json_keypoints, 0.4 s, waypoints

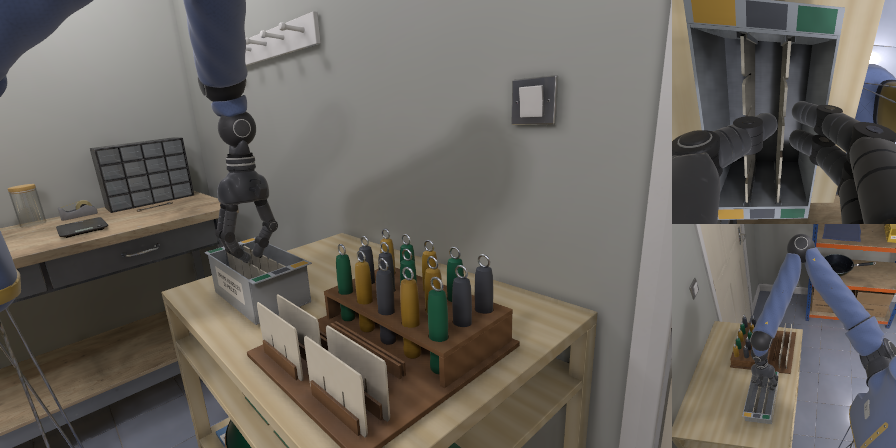R 551 -333 135, -6 1 -100, -98 18 6, 13, tips 0 -18 177, 15 17 178, -15 17 178. Base. Camera 67 -1084 432, 68 67 -28, 68 -73 -10
{"arm": {"points": [558.1, -335.1, 254.5, 566.8, -336.3, 133.7, 534.8, -330.6, 135.7], "thumb": [0.0, -18.2, 176.7], "index": [15.2, 17.0, 177.8], "middle": [-15.2, 16.7, 177.8]}, "base": [0.0, 0.0, 0.000]}

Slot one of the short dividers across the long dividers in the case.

{"arm": {"points": [537.9, -373.8, 299.6, 546.5, -375.2, 178.8, 513.8, -369.4, 181.0], "thumb": [0.0, -17.8, 176.7], "index": [15.2, 17.1, 178.3], "middle": [-15.2, 17.0, 177.9]}}
